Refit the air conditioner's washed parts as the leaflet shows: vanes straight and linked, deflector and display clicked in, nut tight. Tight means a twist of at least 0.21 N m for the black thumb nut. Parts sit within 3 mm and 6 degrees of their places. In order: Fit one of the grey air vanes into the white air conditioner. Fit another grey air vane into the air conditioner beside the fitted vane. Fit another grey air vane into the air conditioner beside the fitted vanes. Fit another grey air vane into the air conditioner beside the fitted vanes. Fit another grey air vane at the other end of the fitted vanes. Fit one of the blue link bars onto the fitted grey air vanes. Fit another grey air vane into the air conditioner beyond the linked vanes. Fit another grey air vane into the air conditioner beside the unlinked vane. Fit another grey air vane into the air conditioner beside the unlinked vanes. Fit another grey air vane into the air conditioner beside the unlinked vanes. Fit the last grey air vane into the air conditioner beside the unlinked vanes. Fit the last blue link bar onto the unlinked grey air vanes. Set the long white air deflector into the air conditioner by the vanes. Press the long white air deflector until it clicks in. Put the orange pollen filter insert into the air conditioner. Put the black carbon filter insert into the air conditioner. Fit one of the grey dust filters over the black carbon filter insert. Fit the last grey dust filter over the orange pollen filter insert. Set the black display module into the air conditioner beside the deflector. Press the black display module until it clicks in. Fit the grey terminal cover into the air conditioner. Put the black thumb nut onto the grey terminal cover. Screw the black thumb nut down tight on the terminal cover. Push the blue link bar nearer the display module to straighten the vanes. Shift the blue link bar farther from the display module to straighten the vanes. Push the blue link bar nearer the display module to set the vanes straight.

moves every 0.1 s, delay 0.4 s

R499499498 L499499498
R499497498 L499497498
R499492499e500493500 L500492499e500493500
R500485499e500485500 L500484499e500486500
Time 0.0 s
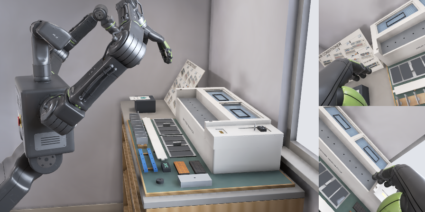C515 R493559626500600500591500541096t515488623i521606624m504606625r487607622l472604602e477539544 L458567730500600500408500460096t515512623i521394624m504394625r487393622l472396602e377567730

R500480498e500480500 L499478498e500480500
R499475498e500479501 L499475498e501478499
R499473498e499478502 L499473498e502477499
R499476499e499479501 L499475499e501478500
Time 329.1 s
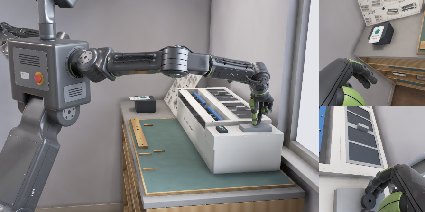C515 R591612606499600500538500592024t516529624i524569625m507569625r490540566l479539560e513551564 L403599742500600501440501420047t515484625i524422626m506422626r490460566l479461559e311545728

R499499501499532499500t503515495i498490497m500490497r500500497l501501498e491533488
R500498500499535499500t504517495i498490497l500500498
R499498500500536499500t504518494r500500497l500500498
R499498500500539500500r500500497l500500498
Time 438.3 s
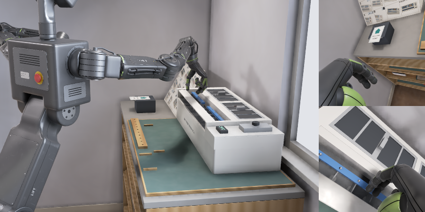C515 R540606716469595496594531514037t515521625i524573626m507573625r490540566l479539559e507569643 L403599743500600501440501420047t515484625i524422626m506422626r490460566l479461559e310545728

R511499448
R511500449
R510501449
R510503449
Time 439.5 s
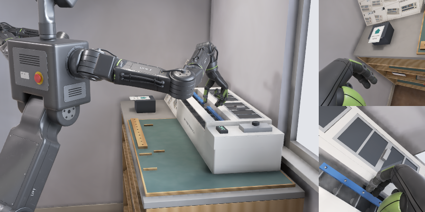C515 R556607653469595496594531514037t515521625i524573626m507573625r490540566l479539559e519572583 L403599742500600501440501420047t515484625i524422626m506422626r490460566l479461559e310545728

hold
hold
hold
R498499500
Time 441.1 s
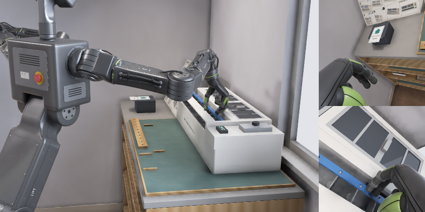C515 R555613650469595496594531514037t515521625i524573626m507573625r490540566l479539559e518573577 L403599742500600501440501420047t515484625i524422626m506422626r490460566l479461559e311545728

R493501498
R495500498
R496497498i500501500
R497494499m499500500
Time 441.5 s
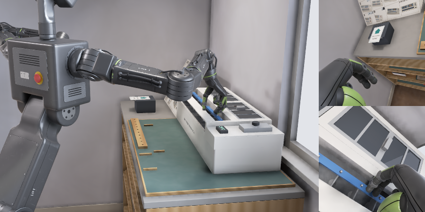C515 R553613650469595496594531514037t515521625i524573626m507573625r490540566l479539559e517572577 L403599742500600501440501420047t515484625i524422626m506422626r490460566l479461559e311545728

R498491499i500501501
R499487499
R499485499
R499490500
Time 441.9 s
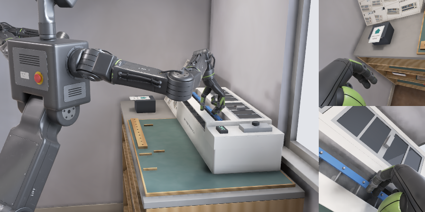C515 R551613649469595496594532514036t515521625i524572625m507573625r490540566l479539559e517572576 L403599742500600501440501420047t515484625i524422626m506422626r490460566l479461559e311545728

R499496500
hold
hold
R495491501500498499500
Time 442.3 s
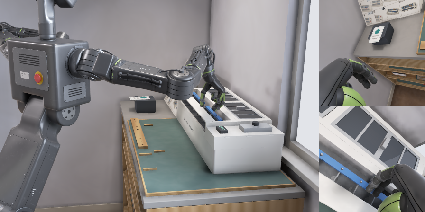C515 R551608649469595496594532514037t515521625i524573626m506573625r490540566l479539559e518571576 L403599742500600501440501420047t515484625i524422626m506422626r490460566l479461559e311545728

R489483503501496498500
R480478507501492497500
R473477510501487495500
R468478512502484494500
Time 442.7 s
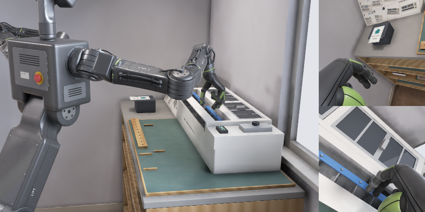C515 R551607649469595495594532514037t515521625i524573626m506573625r490540566l479539559e518571577 L403599742500600501440501420047t515484625i524422626m506422626r490460566l479461559e311545728

R467480512502484494500
R466482513503484495500
R465483514503484495500
R464485513503484495500
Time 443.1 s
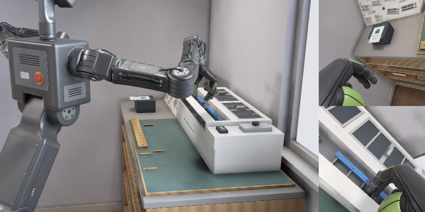C515 R542598653476597493592525529037t515521625i524573626m506573625r490540566l479539559e518570577 L403599742500600501440501420047t515484625i524422626m506422626r490460566l479461559e311545728

R464486513504484495500e502497505
R464488513505484495500
R464489513505484496500
R464493513504485496500
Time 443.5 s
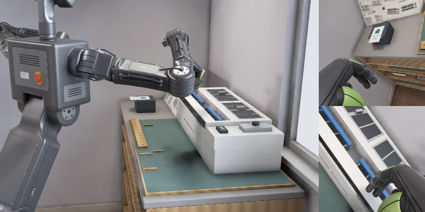C515 R528591658487599492584515551037t515521625i524573626m506573625r490540566l479539559e518569578 L403599742500600501440501420047t515484625i524422626m506422626r490460566l479461559e311545728

R465497512504486496500
R473503509503490498500
R482507506502494500500
R492506502
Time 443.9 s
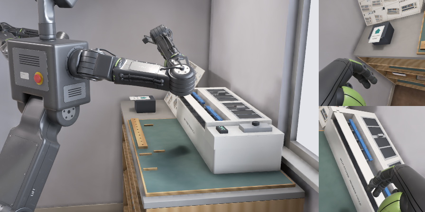C515 R512586664496600497570505571037t515521625i524573626m506573625r490540566l479539559e519569581 L403599742500600501440501420047t515484625i524422626m506422626r490460566l479461559e311545728

hold
hold
hold
hold
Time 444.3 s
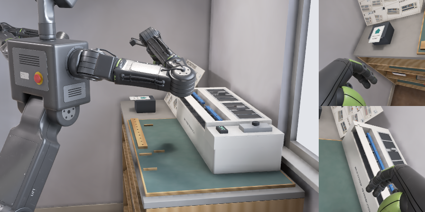C515 R502588668499600500560500580037t515521625i524573626m506573625r490540566l479539559e520570585 L403599743500600501440501420047t515484625i524422626m506422626r490460566l479461559e311545728

hold
hold
hold
hold
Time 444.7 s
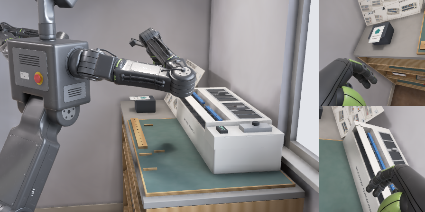C515 R502588668499600501561500580037t515521625i524573626m506573625r490540566l479539559e520571585 L403599742500600501440501420047t515484625i524422626m506422626r490460566l479461559e311545728

hold
hold
hold
hold
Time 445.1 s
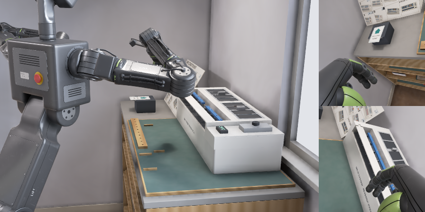C515 R502588668498600501561500580037t515521625i524573626m506573625r490540566l479539559e520571585 L403599742500600501440501420047t515484625i524422626m506422626r490460566l479461559e311545728

done
